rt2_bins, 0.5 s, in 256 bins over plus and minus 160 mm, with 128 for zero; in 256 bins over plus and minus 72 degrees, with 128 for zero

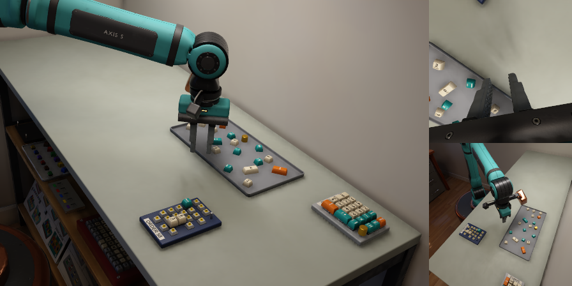R 620 -323 74, -1 -1 -100, -85 52 0, 26. Camera 138 -1164 658, 45 73 -51, 87 -48 8

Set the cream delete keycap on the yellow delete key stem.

0 191 208 122 128 128 186 195
